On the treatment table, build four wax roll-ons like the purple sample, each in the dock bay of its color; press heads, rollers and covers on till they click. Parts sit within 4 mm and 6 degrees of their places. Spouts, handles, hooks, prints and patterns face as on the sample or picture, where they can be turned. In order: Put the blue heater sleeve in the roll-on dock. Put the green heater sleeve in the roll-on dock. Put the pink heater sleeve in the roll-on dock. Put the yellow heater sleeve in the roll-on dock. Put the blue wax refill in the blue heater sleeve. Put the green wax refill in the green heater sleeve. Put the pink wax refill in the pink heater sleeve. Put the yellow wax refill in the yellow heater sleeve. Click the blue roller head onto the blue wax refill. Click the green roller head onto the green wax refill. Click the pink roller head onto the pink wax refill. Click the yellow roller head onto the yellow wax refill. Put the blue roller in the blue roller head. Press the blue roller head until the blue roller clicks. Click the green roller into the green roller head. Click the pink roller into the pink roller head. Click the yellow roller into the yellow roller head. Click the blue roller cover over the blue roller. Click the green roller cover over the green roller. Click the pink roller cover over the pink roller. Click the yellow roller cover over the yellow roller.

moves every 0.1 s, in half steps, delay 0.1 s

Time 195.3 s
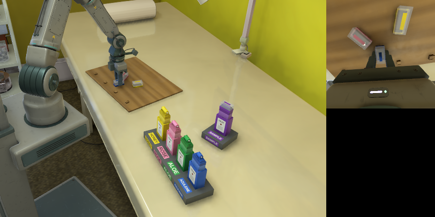C536 R453722596500600500550500413024e412591566

R518434464500508500500
R535434434500514500500
R545442413500520502500
R548450406498524502500
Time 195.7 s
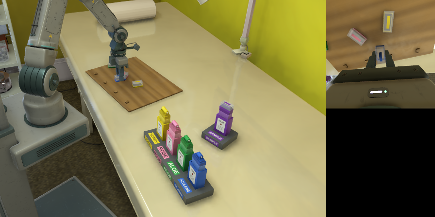C536 R457710589501600500545500411024e410584557

R550456404498528500500e503474451
R552456404498530500500e501478454
R550456402500530500500e505480451
R552456402500532500500
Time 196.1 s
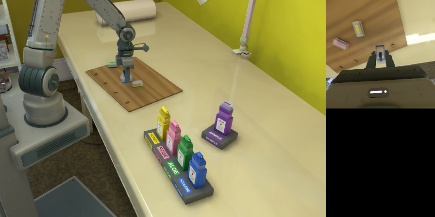C536 R467700570500600500527500404024e411578545

R552456402498532500500
R552458404498532500500
R552460404500530500500
R552460402500530498500
